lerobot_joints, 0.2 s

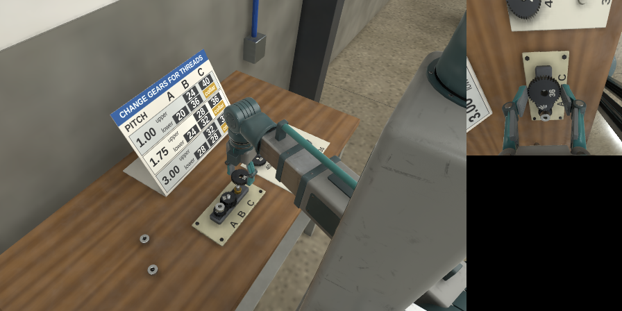R joints -72 92 49 49 0 -92 71, 227 529 100, 1 0 -100, 1 -100 0, 56. Torso joints 680. Camera -281 200 833, 56 39 -73, 58 -82 1
{"j1.pos": -71.7, "j2.pos": 91.8, "j3.pos": 48.6, "j4.pos": 49.2, "j5.pos": -0.4, "j6.pos": -91.7, "j7.pos": 71.4, "grip.pos": 59, "t1.pos": 680.0}

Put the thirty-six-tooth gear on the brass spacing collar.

{"j1.pos": -72.8, "j2.pos": 91.0, "j3.pos": 47.4, "j4.pos": 48.0, "j5.pos": -0.1, "j6.pos": -90.9, "j7.pos": 72.5, "grip.pos": 48, "t1.pos": 680.1}
